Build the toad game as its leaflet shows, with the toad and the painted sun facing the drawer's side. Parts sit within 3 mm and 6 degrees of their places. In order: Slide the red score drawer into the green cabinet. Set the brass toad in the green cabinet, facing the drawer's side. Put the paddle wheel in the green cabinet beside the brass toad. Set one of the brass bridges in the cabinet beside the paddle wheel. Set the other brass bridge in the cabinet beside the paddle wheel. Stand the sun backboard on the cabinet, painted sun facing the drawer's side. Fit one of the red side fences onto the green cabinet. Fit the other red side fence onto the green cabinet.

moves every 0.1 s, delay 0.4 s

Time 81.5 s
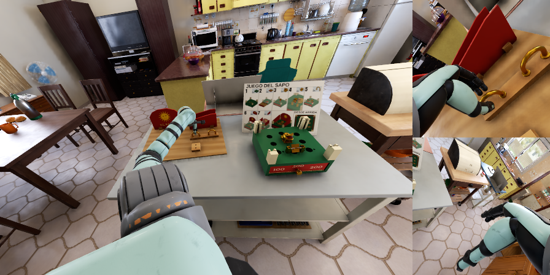C540 R600510244500600500590500544081t513490603i518589604m503590605e579493163 L468628423500600500505500400022t513478604i518444605m504443605e434593334 E564536

Lt500497500i500504500m500504500
L500496499t500497500i500504500m500504500
L500488499t500497500i500505500m500504500
L500478498t500496500i500505500m500505500
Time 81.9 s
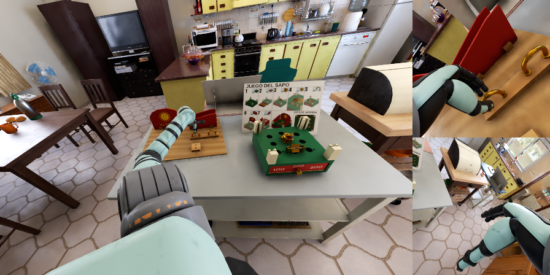C540 R600510244500600500590500544081t513490603i518589604m503590605e579493163 L468627423500600500505500400015t513475604i518447605m504447605e434593334 E564536

L501473497501500500500i500505500m500505500
L505472495t500496500i500505500m500505500
L515472488t500496500m500505500
L527471481t500496500
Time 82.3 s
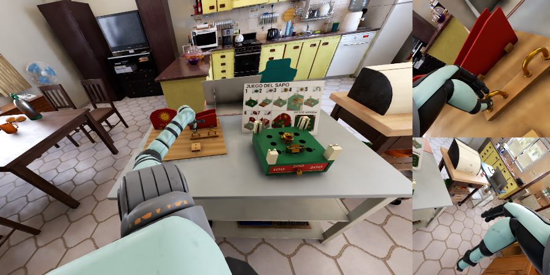C540 R600510244500600500590500544081t513490603i518589604m503590605e579493163 L468625423500600500504500400008t513472604i518451605m504451605e434593335 E564536

L533470477500501500500t500496500i499502500
L536469475501501500500t500499500
L537470474t500495498i499505498m500502499
L538472474t501490496i499508497m500503498
